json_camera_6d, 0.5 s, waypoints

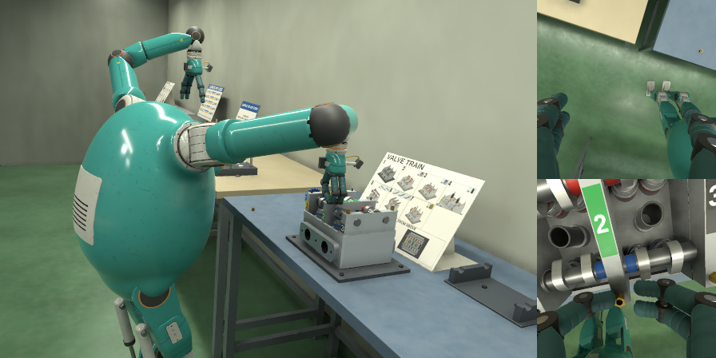R 177 68 1303, -7 97 25, 24 26 -94, 17, tips 0 -19 131, 12 15 131, -12 14 130. L -300 -326 1815, -7 97 24, 61 23 -76, 126, tips 0 75 145, 12 -74 147, -12 -74 147. Base. Camera 1400, 7 -97 -24
{"right": {"position": [0.177, 0.068, 1.303], "rotation": [0.967, 0.007, 0.254, 0.244, 0.256, -0.936], "gripper": 0.017, "thumb": [0.000, -0.019, 0.131], "index": [0.012, 0.015, 0.131], "middle": [-0.012, 0.014, 0.130]}, "left": {"position": [-0.300, -0.326, 1.815], "rotation": [0.789, -0.096, 0.607, 0.610, 0.232, -0.757], "gripper": 0.126, "thumb": [0.000, 0.075, 0.145], "index": [0.012, -0.074, 0.147], "middle": [-0.012, -0.074, 0.147]}, "base": [0.000, 0.000, 0.000]}

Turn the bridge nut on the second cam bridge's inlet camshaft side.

{"right": {"position": [0.170, 0.062, 1.326], "rotation": [0.967, 0.003, 0.254, 0.245, 0.252, -0.936], "gripper": 0.014, "thumb": [0.000, -0.016, 0.130], "index": [0.012, 0.015, 0.131], "middle": [-0.012, 0.015, 0.130]}, "left": {"position": [-0.298, -0.326, 1.815], "rotation": [0.789, -0.095, 0.607, 0.610, 0.233, -0.757], "gripper": 0.126, "thumb": [0.000, 0.075, 0.145], "index": [0.012, -0.074, 0.147], "middle": [-0.012, -0.074, 0.147]}, "base": [0.001, 0.000, 0.000]}
